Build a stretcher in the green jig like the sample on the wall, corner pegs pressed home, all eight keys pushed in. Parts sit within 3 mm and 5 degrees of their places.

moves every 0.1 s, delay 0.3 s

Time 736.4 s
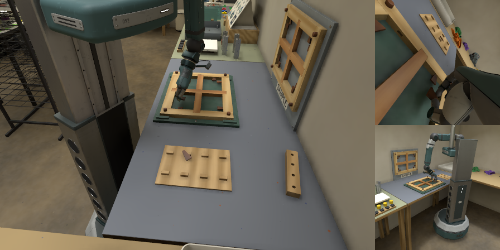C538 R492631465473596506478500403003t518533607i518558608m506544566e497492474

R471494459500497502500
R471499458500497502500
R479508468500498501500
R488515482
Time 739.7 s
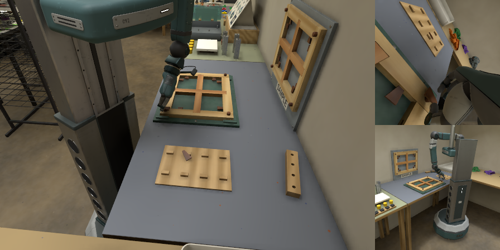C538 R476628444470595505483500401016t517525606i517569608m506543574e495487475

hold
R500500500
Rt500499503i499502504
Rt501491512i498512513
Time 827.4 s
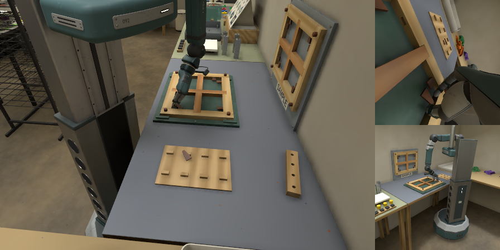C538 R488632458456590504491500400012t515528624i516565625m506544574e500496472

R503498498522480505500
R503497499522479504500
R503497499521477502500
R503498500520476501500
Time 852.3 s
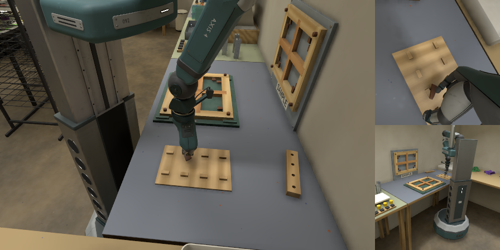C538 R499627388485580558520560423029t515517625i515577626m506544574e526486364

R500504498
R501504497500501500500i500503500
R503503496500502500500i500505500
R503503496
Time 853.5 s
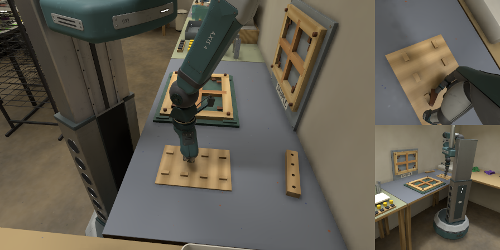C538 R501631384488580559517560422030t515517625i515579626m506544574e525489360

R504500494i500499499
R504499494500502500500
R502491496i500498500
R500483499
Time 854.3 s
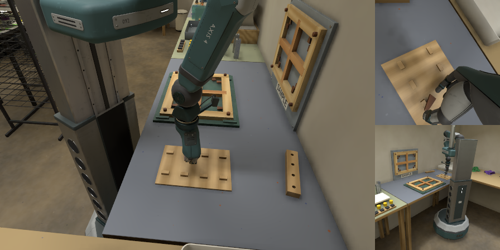C538 R503626381490580559514560421029t515517625i515577625m506544574e522482358

hold
R500500500
hold
Rt500497500i500504501
Rt500488501i500514501
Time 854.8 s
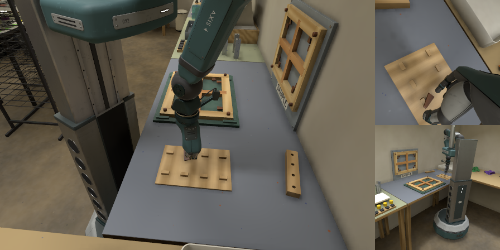C538 R503623381490580559514560421029t515517625i515577625m506544574e522479359

Rt500478500i500523500
Rt500475499i500523498
Rt500482497i500515497
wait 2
Rt500499500
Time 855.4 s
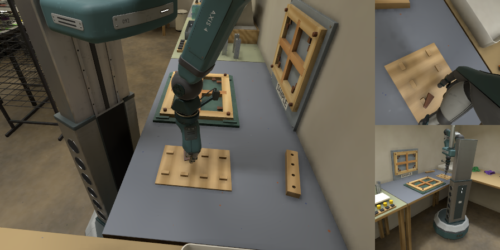C538 R503623381490580559514560421065t515493625i515602625m506544574e522479359

hold
hold
R499501501501507503500t500516501i500487501
R499503502503515505500t500512501
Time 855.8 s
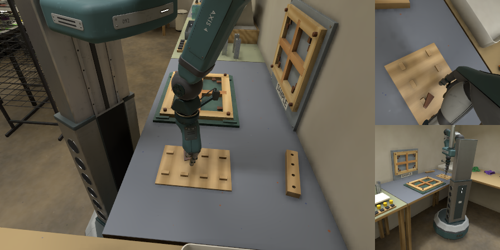C538 R503623381490580559514560421071t515488623i515604624m506544574e522479359

R498505502503522508500t500512501i500488499
R498506503503526510500t500508496i500490489
R498506503502528512500t500511490i501488482
R498506503501528512500t501513483i501490484
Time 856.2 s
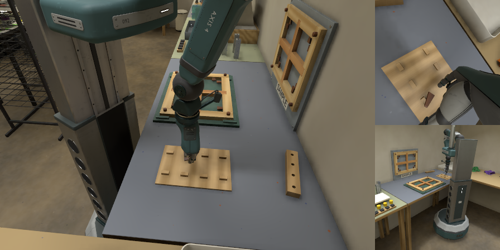C538 R502624381495578562499562422053t515500624i515591626m506544574e522480359

R498506504500527513500i502491492
R498506504499527514500t501510491i501490498
R498506504497527515500t501510497i501495500
R498507504496526516500t501509499i500495500
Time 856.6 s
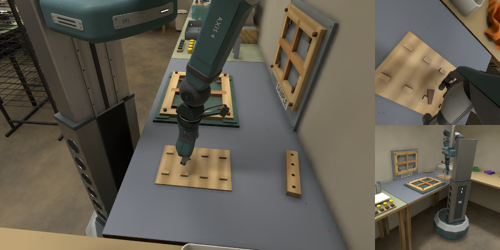C538 R502626383508576564458561433032t516514613i516577608m506544574e524482360

R499507504494525516500t500504498i501493498m500500499
R499506504493524516500t500498499i500498500m500499500
R498506504491524517500t500499500m500500501
R498507503490523518500t500502499i500497499m499500500
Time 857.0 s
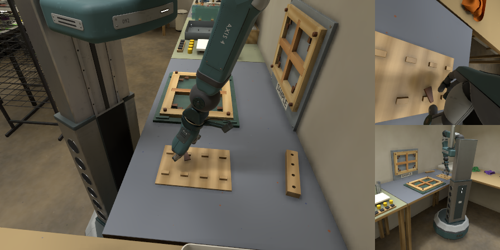C538 R501629384514580558427548452019t517523607i517570608m506544574e526484363

R499507503489521517500t501513496i502488494m500500497
R499506503489519516500t500503499i500498499m500500499
R499504502490514512500t500499501i499505502m500500501
R499503501493509508500
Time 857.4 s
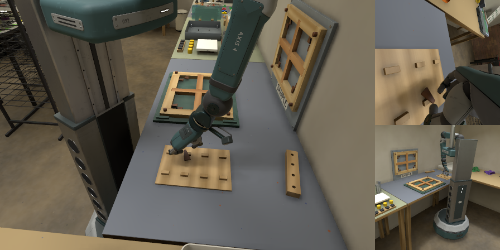C538 R500632385509591541404518481015t517525606i517566607m506543574e530491370

R499502501496505504500
R500501500
R501500499500500500500
hold
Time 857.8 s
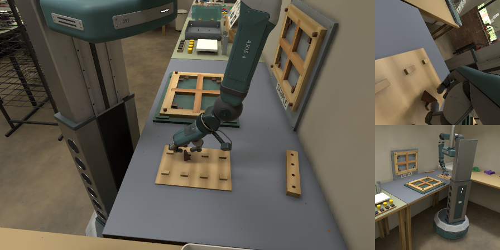C538 R500634385500596528400501498014t517527606i517568608m506543574e531494374

Ri500499500
hold
R500501500
R500504500
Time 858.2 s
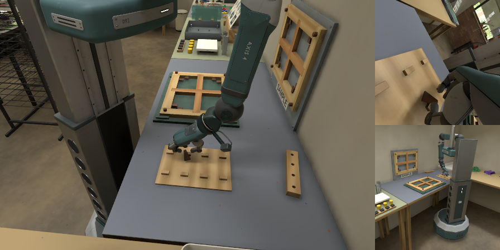C538 R500634385500596528400500498015t517526606i517568608m506543574e531494374

R499508500
R499510500501500501500
R500510500
R500506500500500500500
R500503500
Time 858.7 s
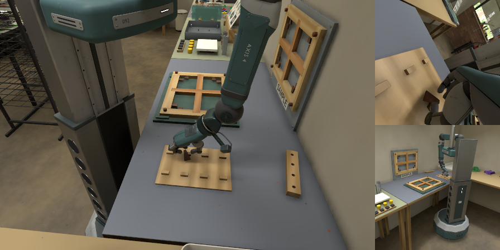C538 R500637385500596528400500498014t517526606i517568608m506543574e531497374

hold
hold
hold
hold
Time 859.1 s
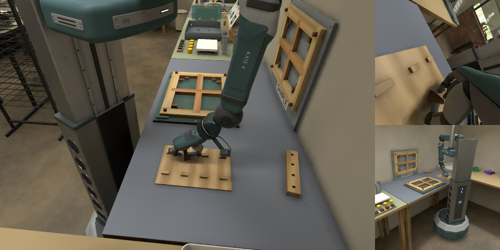C538 R500639385499596528400500498014t517526606i517568608m506543574e531499374

hold
R500499500
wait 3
Rt501505500i501495500
hold
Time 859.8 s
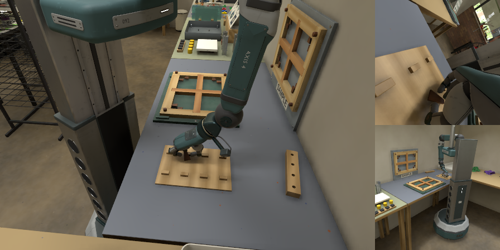C538 R500639385499596528400500498014t517526606i517568608m506543574e531499374

Ri500495500
Rt500502500i500495500
Rt500501500i501495500
Rt500497501i501495500
Rt500496500i501495500
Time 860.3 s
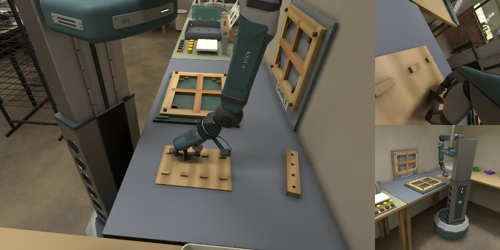C538 R500639385499596528400500498007t518531606i518563608m506543574e531499374

Rt500501500i500499499
Rt500505498i500497498m500500498
Rt500508498i500496497m500500497
Rt500504498i500497498
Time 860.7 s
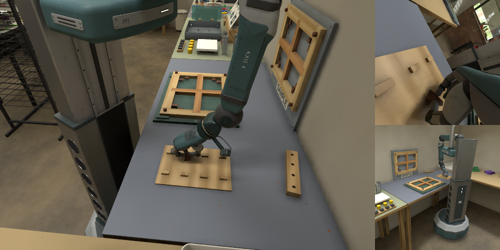C538 R500639385499596528400500498007t518528606i519557608m506543574e531499374

R499501500m500500497
Ri501496498m500500497
Rt500502499m500500497
Rt500502499i501495498m500500497
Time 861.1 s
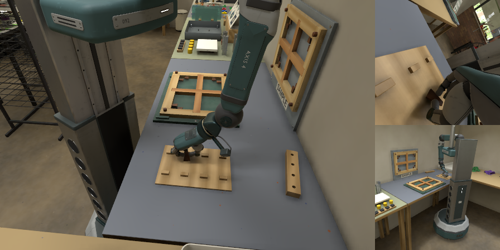C538 R500639385499596528400500498003t518533606i518558607m506543571e531499374

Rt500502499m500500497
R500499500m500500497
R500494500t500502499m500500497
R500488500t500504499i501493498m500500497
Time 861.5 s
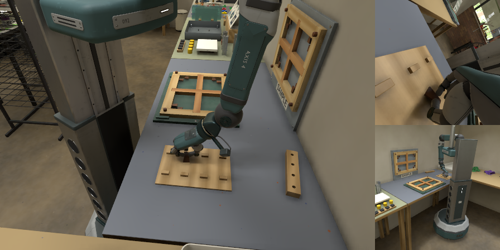C538 R500639385499596528400500498002t518534606i519558607m506543567e531499374

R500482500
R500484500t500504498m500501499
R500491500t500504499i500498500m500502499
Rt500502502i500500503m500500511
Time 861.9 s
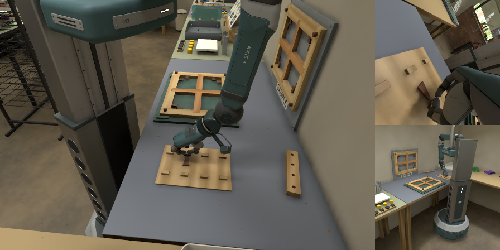C538 R500634385500596528400500498000t518537605i519552605m506543564e531494374

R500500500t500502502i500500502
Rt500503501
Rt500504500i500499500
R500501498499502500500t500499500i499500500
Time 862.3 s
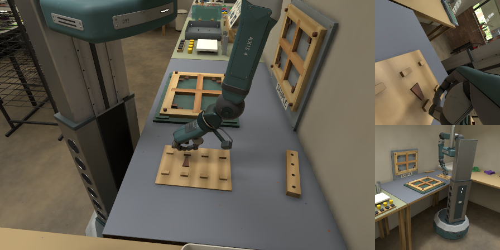C538 R500632385499596528400500498000t518539606i519552608m506543571e531492374

R500505492496508500500t500495500i499505500
R500509487493514500500t500489501i499511500
R500510486492515500500t499488501i498514499
R501508489493512500500t500491500i499511500
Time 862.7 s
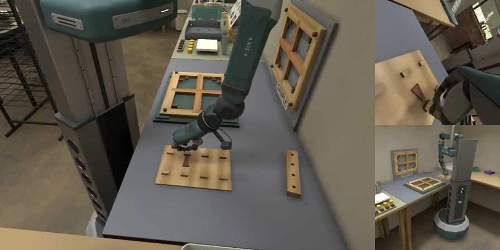C538 R500633384501597526400500503000t518538607i519553608m506543574e530493372

R501504495t500495499i499506500
R500501499499502500500t500498499
R500500500
hold
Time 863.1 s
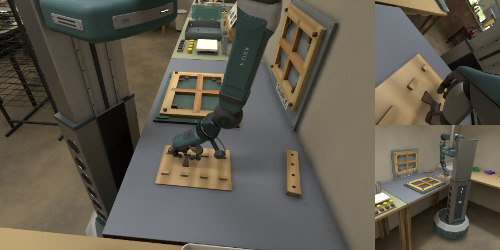C538 R500636379504599517402500520013t517527607i517567608m506544574e529495367

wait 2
R500501500
R500505500
R500509501
R500511501
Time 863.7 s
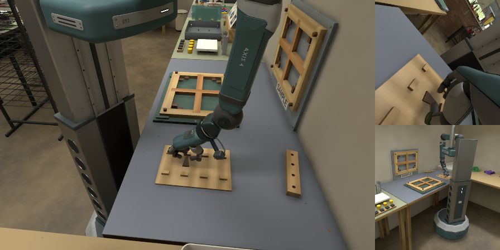C538 R500636379504599516402500520014t517526606i517567608m506544574e529495367

R501510500500500500500
hold
R500501500
R500501500500500500500
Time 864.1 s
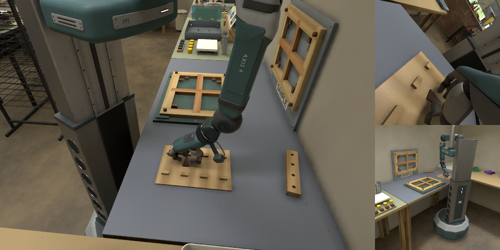C538 R500640379503599516402500520014t517526606i517567608m506544574e529500368

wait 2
Rt500505500i500496501
R500500500
Ri500495500
Ri500495500
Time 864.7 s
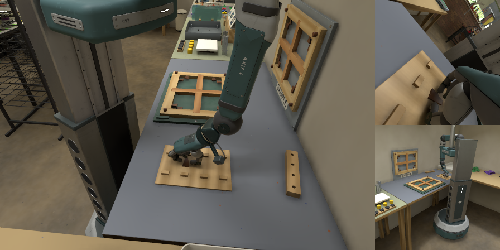C538 R500641379503599516402500520014t517526606i517567607m506544574e529500368

Rt500501500i500495500
Rt500502500i500495500
Rt500497500i500495500
Rt500499499i500499499
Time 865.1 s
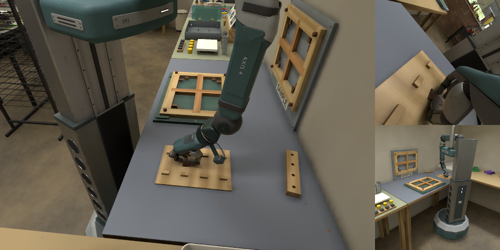C538 R500640379503599516402500520006t517531606i518562608m506543574e529500368

Rt501502498i501498498m500500498
Rt501504499i500499499m500500497
Rt500504499m500500497
R500501500t500504499i500497499m500500497
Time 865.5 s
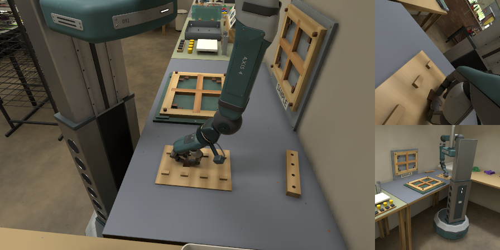C538 R500640379503599516402500520006t517530606i518558607m506543574e529500368

Ri501495498m500500497
Rt500504498i501494498m500500497
R500500500t500505498m500500497
R500495500
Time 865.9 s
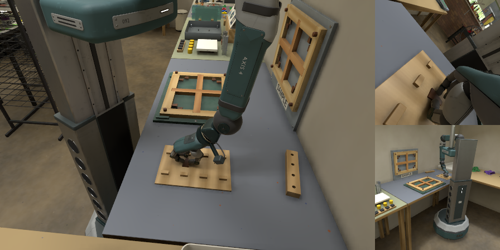C538 R500641379503599516402500520004t518533606i518559607m506544570e529500368

R500489500m500500497
R499484500
R499483500t501505498i501494497m500500497
R500489500
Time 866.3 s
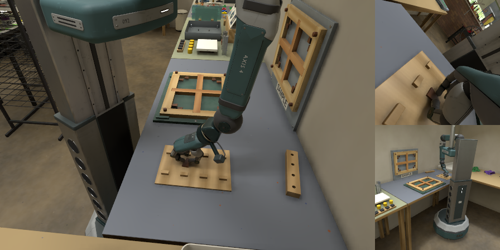C538 R500638379503599516402500520003t517533606i518558608m506544567e529498368

hold
R500500500m500501499
hold
hold
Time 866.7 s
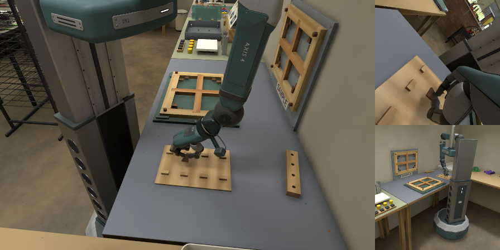C538 R500634379503599516402500520003t518533607i518558608m506544564e529493368

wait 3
R501486501501498499500
R502474505502494498500
R506479515504485494500
R509491524506477491500
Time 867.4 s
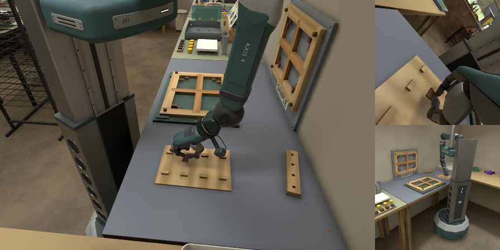C538 R500634379503599516402500520003t518533607i518558608m506545563e529493368

R512497529507472490500
R512499529508471490500
R511499528508471490500
R511499527508471491500
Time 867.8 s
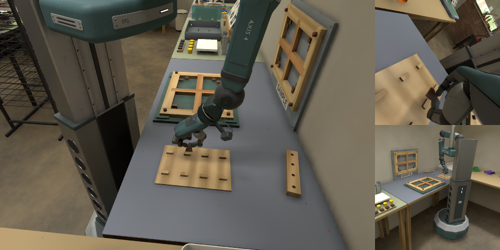C538 R503626387508597524401509495003t518533607i518558608m506545563e532483380

R512498528508471491500
R513499528508471491500
R513499528508471492500
R513499528508470492500
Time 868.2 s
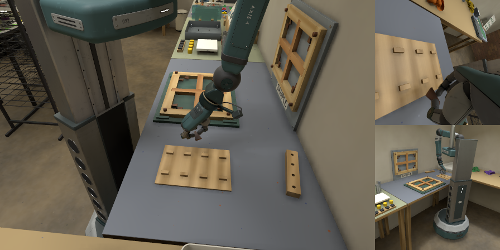C538 R509625400508592539414526455003t518533607i518558608m506545563e534480397

R513498529508470492500
R514498529508471492500
R514499530508471492500
R515499530507470492500
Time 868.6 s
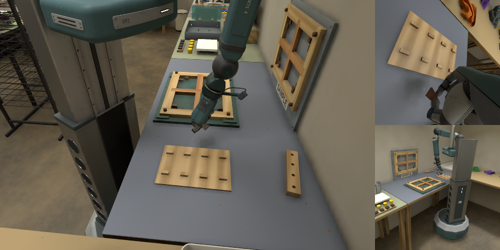C538 R515625413499586551445542428003t518533607i518558608m506545563e534478411

R515499530507470492500
R515499531507470492500
R515499532506471492500
R516498532506471492500
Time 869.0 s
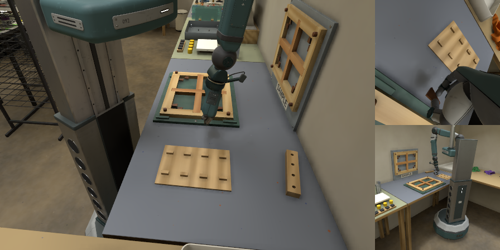C538 R521624427485581556486554417003t518533607i518558608m506545563e531476423

R516498533506470491500
R516498534505470491500
R515499535504470491500
R516499536504471491500
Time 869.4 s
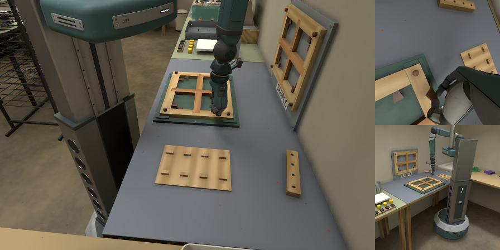C538 R527623441470579553528560425003t518533607i518558608m506545563e528476433

R516498536504471490500
R516498537503470490500
R516498537503470489500
R516499538502471489500t500506497
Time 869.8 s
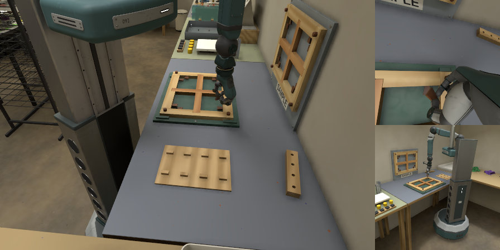C538 R534623455459581542564558450003t518533607i518558608m506545563e524476441

R516499539502471488500
R516498540502471488500
R516497540501472487500
R516498540501472487500
